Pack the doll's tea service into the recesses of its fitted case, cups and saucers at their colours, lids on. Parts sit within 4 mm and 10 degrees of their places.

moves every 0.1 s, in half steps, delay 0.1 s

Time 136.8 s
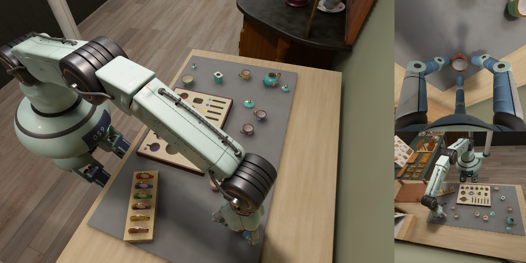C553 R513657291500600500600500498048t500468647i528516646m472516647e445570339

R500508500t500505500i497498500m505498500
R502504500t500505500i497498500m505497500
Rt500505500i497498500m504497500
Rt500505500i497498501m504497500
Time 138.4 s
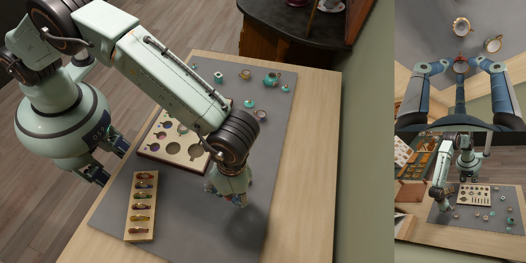C553 R507645310501600499600499509030t500478646i521512646m481511646e440545351

R464490613502482502500
R464498611502482502500
R462500611500482502500
R464500609500482500500
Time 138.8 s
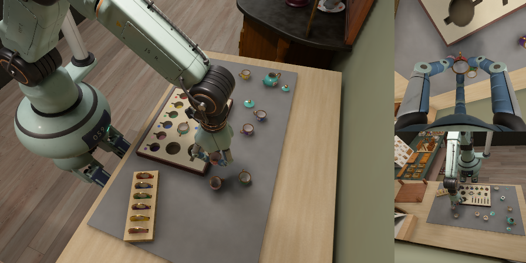C553 R499642334501600500597500523030t500478646i521512646m481511646e434530364

R464498611502482500500
R464498609502482502500
R464500609502482502500
R464500611502482500500
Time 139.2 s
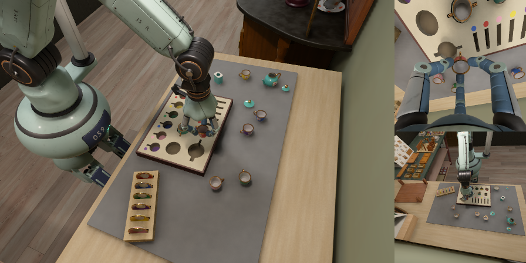C553 R491642359500600500593500536030t500478646i521512646m481511646e428522375

R464500611502482500500
R464500613502482500500
R464500613500482500500
R464500609500482502500
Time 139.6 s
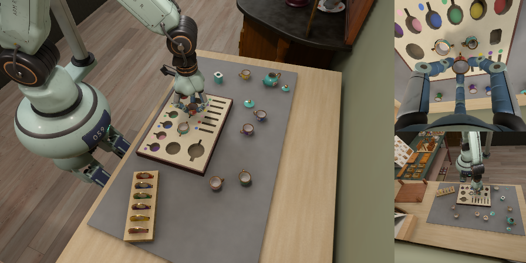C553 R483642383501600500588499548030t500478646i521512646m481511646e423517385

R467508603502484502500
R470516594502486500500
R476526570502488500500
R484532547502492500500
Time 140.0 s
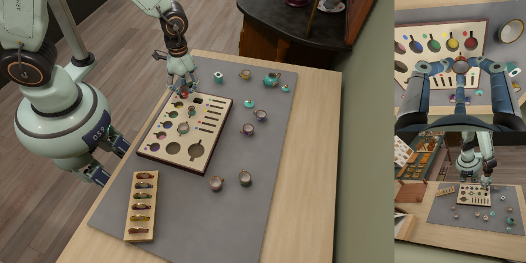C553 R476644406500600499581500559030t500478646i521512646m481511646e421515394

R494532524
R497524508
R500512502
hold
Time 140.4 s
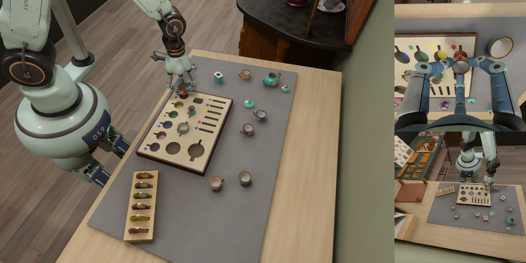C553 R474650413500600500579500562030t500478646i521512646m481511646e424518397

hold
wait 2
R502502500
R502506498502500502500
R502510498502502502500
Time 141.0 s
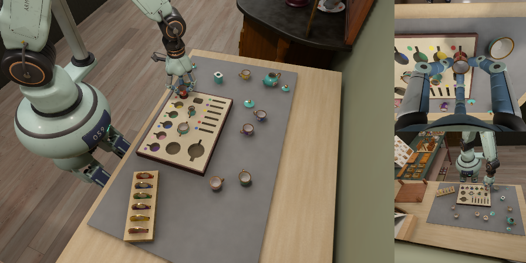C553 R474651413500600500579499561030t500478646i521512646m481511646e425518397

R500510498502502500500
R500510500
R500510500
R500512500
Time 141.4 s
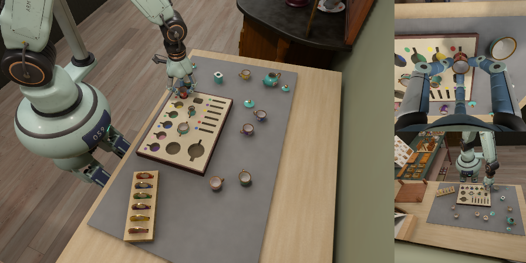C553 R474653413500600502579499561030t500478646i521512646m481511646e426519397

R500512500
R500510500
R500510500
R500510500
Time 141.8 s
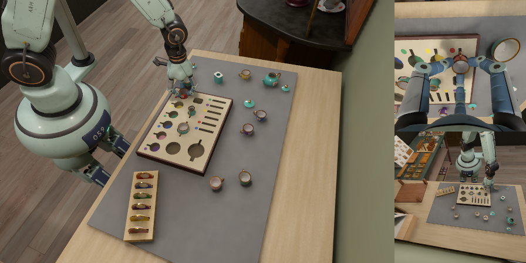C553 R474655413500600502579499561030t500478646i521512646m481511646e428521397

R500510500
R500508500
hold
hold
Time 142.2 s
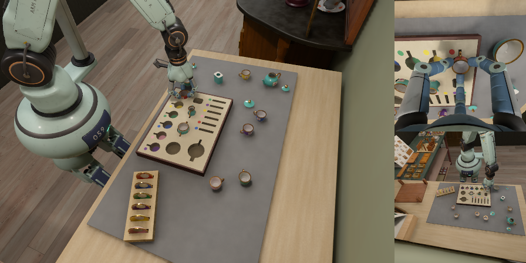C553 R474657413500600502579499561030t500478646i521512646m481511646e430522398

hold
Rt500505498i495496498m506496498
Rt500501500i499500500m501500500
Rt500498500i502501500m498501500
Rt500496500i503502500m497502500
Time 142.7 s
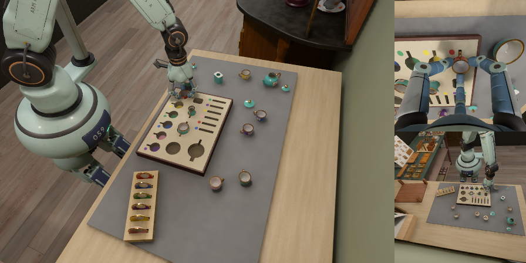C553 R474658413500600502579499561032t500477647i522513646m480512647e430522398

Rt500496500i503502500m497502500
Rt500497500m497502500
Rt500498500i499500500m497501500
Ri499500500m498501500
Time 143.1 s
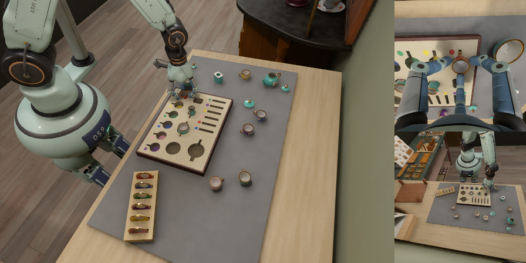C553 R474658413500600502579499561040t500472647i525515646m476514647e430522398

R500496500t500499500
R500486500i501500501
R504474502
R513464509
R532466523t500498500i502501500m498501500
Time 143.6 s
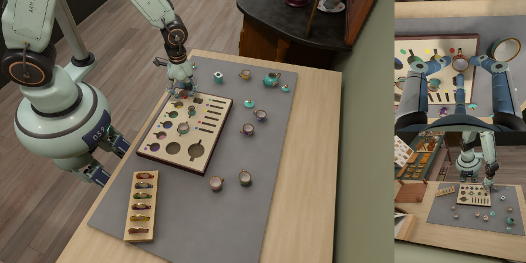C553 R474655413500600502579499561042t500471647i525515647m475514647e428520397

R555478541498502500500
R577488555498504500500
R594496567498504500500t500499500
R596502569500504500500
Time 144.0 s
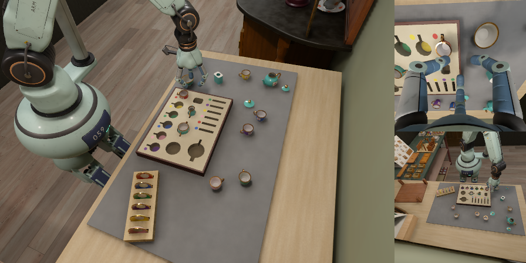C553 R483649419500600501580500560045t500469647i527515647m474515647e430522401

R594504569500504500500
R577508555500504498500
R555514539
R532516523
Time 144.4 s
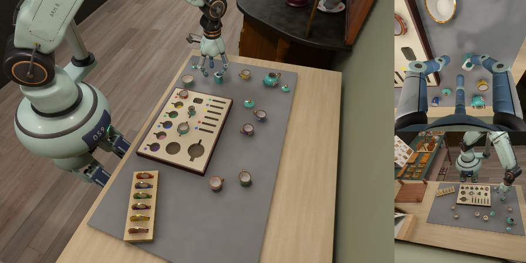C553 R505650435499600500582501557046t500469647i527516647m473515647e441535409

R513514509
R504510502
hold
hold
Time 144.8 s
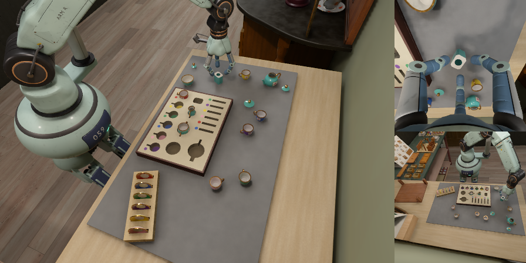C553 R509653438500600500582500557046t500469647i527516647m473515647e444539411

hold
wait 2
R502508498498500500500
R502518498
R500524498
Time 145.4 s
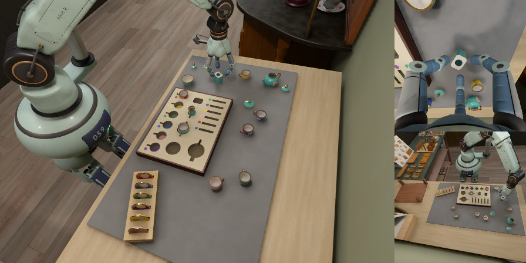C553 R509654438500600499582500557046t500469647i527516647m473515647e444540411

R500522500t500505500i495497500m505497500
R500516500
R500510500t500505500i495497500m505497500
Rt500505500i495497500m505497500
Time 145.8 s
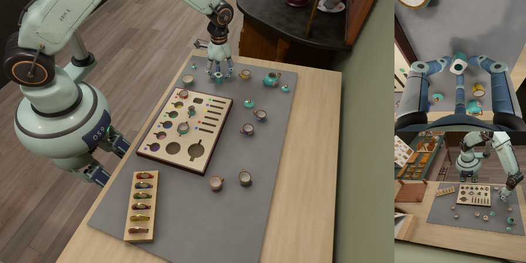C553 R509658438500600499582500557037t500473647i523513647m477513647e446542412

R500502500t500505500i495497500m505497500
Rt500505500i495497500m505497500
Rt500502499i497498498m503498498
Rt500506497i492495496m509495496
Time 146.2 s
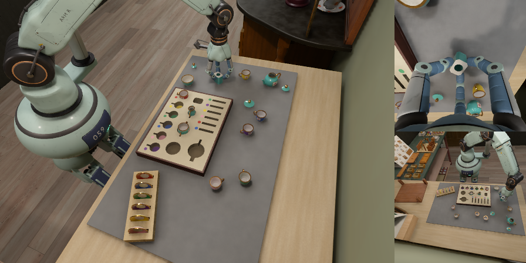C553 R509658438500600499582500557030t500477647i520511648m480511648e446542412

Rt500510495i487493493m513492493
R500498498t500512495i486492493m514492493
R497488494500498500500
R491476487500492500500
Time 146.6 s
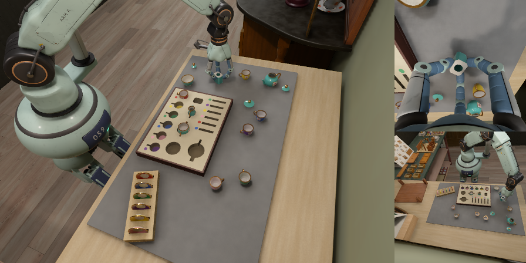C553 R509658437500600499582500557028t500478646i519511646m482511646e446542412

R477464468500482500500
R463454444500472500500
R449454423500460500500
R440464410500452500500
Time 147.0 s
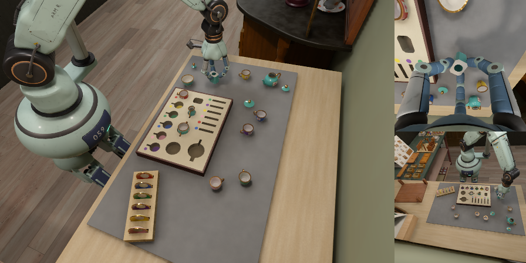C553 R503650428501600499572500570028t500478646i519511646m482511646e441534407

R440480410500452502500
R443496417500456502500
R456508436500466502500
R472514459500478502500m513491493
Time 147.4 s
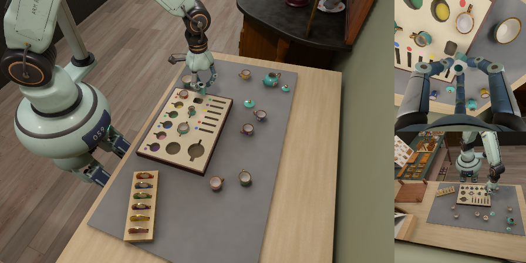C553 R490647410501600500544500590028t500478646i519511646m482511646e431523397

R486516481498488500500
R495514493
hold
hold
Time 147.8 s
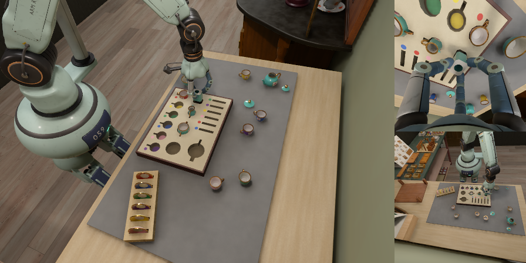C553 R488650406501600499537500593028t500478646i519511646m482511646e431522394

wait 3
Ri488491494m512491493
hold
hold
R502502500
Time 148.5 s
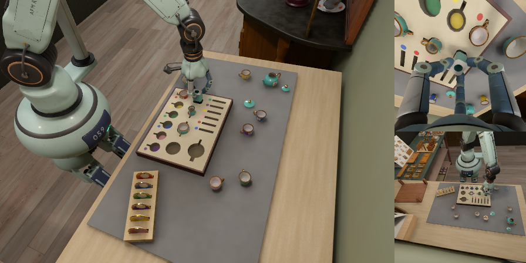C553 R488650406501600499537500593028t500477646i519510646m482511646e431523395

R502504500
R502506500
R500508500
R500510500
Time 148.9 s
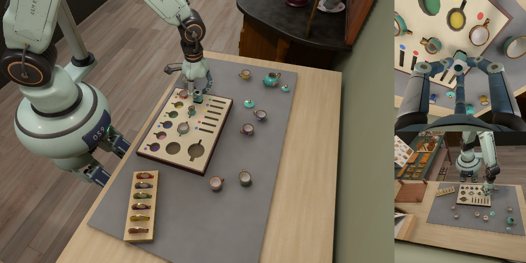C553 R488651406501600499537500593028t500477646i519510646m482511646e431523395

R500510500
R500510500
R500510500
R500512500
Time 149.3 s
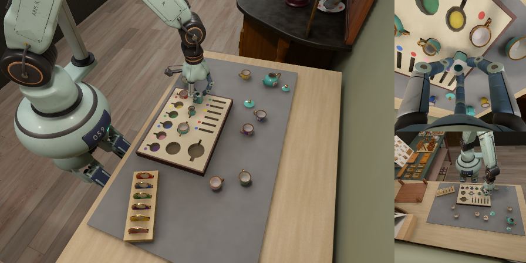C553 R488653406501600499537500593028t500477646i519510646m482511646e433524395

R500510500m511490494
R500510500
R500510500
R500510500
